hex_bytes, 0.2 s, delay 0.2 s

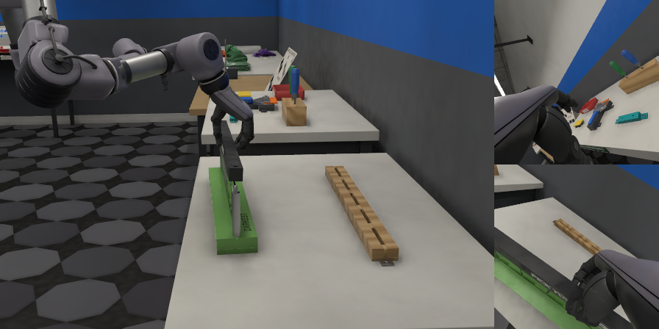R -49 307 1242, -24 97 10, 96 22 18, 21, tips 15 30 123, 22 66 125, 5 65 125, -12 64 121, -31 61 109. L -253 245 1980, 33 80 51, -62 59 -52, 96, tips 15 12 123, 26 -105 124, 5 -106 125, -16 -106 122, -40 -102 103. Base. Camera 472, 0 28 96, 100 2 0

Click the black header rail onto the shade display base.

800800822800800800EEF7F67FE80D800800800800800800800800800800800800800800800800800800000800800800800800800800800800800800800800800800800800800
